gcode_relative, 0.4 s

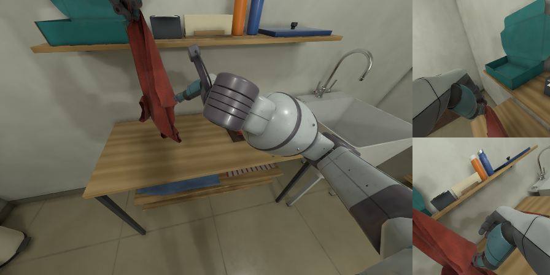R 658 -77 388, 68 59 -45, 65 -76 0, 51, tips 21 22 153, 30 93 154, 6 94 154. L 735 35 594, 34 11 -93, -23 -95 -19, 0, tips 21 -49 154, 30 -64 156, 6 -61 154. Base. Camera 217 -22 593, 71 -20 -68, -27 -96 0

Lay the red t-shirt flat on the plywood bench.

T1 G91 G1 X-0.1 Y11.4 Z-2.9 A-0.7 B1.0 C-6.0 S50.7
T2 G91 G1 X1.8 Y-3.0 Z-2.9 A-1.2 B0.9 C10.9 S0.0
